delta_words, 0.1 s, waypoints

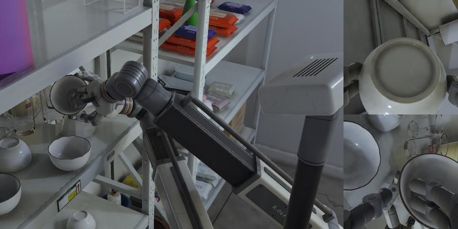R -220 631 1074, -58 64 50, -43 -76 48, 19, tips 0 -19 146, 12 18 147, -12 18 147. L -247 624 1136, -78 -41 -47, -6 80 -60, 94, tips 0 59 146, 12 -51 147, -12 -54 147. Camera 2048, 2 51 86, 100 -4 0

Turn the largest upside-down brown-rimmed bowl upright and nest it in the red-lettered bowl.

R left 6 down 9 away 8 tipnear 1 ccw 1 close 6t500503500i500497500m500497500 L right 0 tipaway 0 close 15t500469499i500521499m500524499
